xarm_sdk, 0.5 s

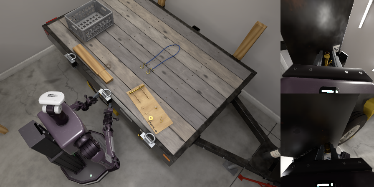R 439 109 638, 63 70 -34, -47 0 -88, 18. L 439 275 633, 80 -18 57, -57 0 82, 29. Base. Camera 80 -594 2246, 36 33 -88, 73 -68 4
right.set_servo_cartesian([438.6, 108.9, 638.2, -111.2, 19.2, -49.2])
right.set_gripper_position(142)
left.set_servo_cartesian([439.4, 275.0, 632.9, 55.3, -5.7, 81.5])
left.set_gripper_position(225)
base.move(0.0, 0.0, 0.0)

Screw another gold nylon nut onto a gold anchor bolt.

right.set_servo_cartesian([438.7, 109.4, 636.8, -101.6, 11.0, -46.5])
right.set_gripper_position(3)
left.set_servo_cartesian([440.0, 273.4, 633.7, 73.0, -2.8, 80.0])
base.move(0.1, 0.0, 0.0)
